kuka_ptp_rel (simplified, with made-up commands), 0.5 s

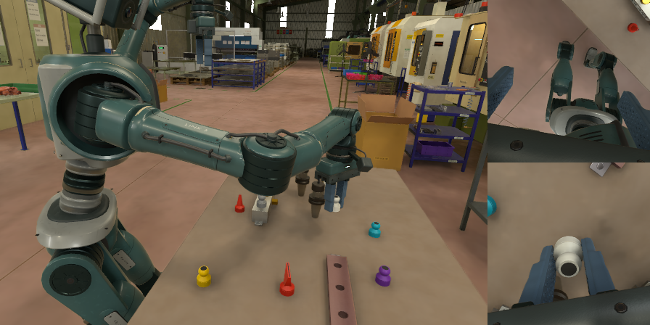R joints 76 38 -73 76 -103 96 110, 553 -250 95, 0 -1 -100, -96 -28 1, 27. L joints 157 39 -115 107 -37 98 -120, 314 159 416, 0 0 -100, 0 -100 0, 110. Torso joints 421. Base. Camera 108 -860 457, 30 89 -34, 95 -31 2

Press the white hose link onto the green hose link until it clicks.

R: PTP_REL {A1 1.08, A2 -4.55, A3 1.32, A4 15.34, A5 2.78, A6 5.55, A7 19.47}
R: GRIP(0.6)
